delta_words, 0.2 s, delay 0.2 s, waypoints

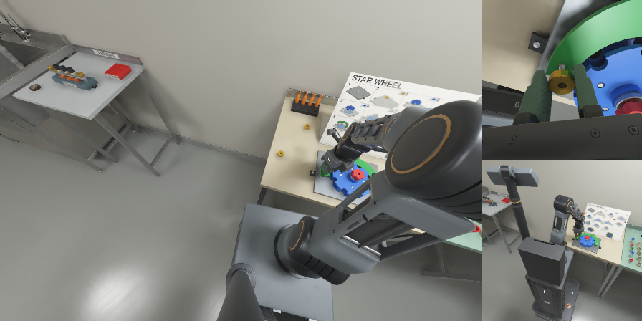R 341 560 290, 0 100 0, 96 0 29, 29. Base. Head 12 60. Camera 638, 0 87 50, 100 0 0

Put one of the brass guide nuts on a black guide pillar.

R right 1 down 13 away 1 tipaway 0 close 29 B500500500
